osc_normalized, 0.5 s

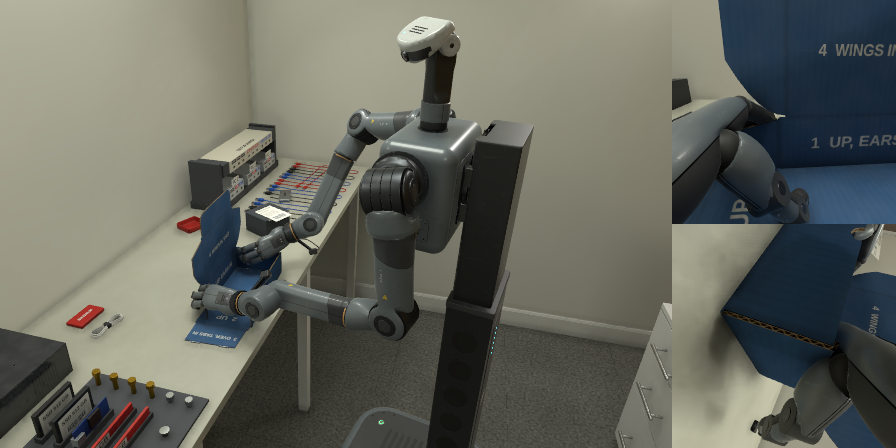R 600 -57 47, 87 -14 -48, 12 99 -6, 58, tips 17 8 123, 27 80 125, 6 85 124, -16 86 121. L 564 180 27, 55 -47 -69, -82 -45 -36, 59, tips 19 -10 120, 27 -85 125, 6 -86 124, -16 -86 121. Base. Camera -250 1109 865, 39 -81 -45, -90 -44 2

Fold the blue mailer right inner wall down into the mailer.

[0.004, -0.016, -0.093, 0.060, 0.001, -0.057, -0.15, 0.000, 0.000, 0.000, 0.000, 0.000, 0.000, 0.000, 0.000, 0.000, 0.000, 0.000, 0.000, 0.000, 0.000, 0.000, 0.000, 0.000, 0.000, -0.43, 0.000, 0.000, 0.000, 0.000, 0.000, 0.000, 0.000, 0.000, 0.000, 0.000, 0.000, 0.000, 0.000, 0.000, -0.001]
